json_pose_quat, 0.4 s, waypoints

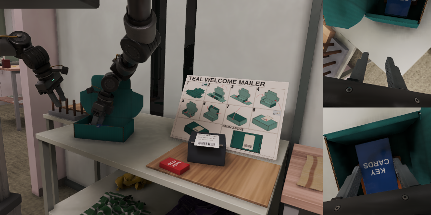R 539 33 42, 3 34 -94, 100 -1 3, 61. L 526 190 143, 41 -18 -90, -91 2 -42, 34. Base. Camera -385 -404 350, 96 16 -22, 17 -99 3
{"right": {"position": [0.539, 0.033, 0.042], "rotation": [0.112, -0.698, -0.695, -0.135], "gripper": 0.061}, "left": {"position": [0.526, 0.190, 0.143], "rotation": [0.089, -0.669, 0.707, -0.210], "gripper": 0.034}, "base": [0.000, 0.000, 0.000]}

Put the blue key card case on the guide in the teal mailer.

{"right": {"position": [0.539, 0.032, 0.032], "rotation": [0.110, -0.699, -0.693, -0.135], "gripper": 0.058}}
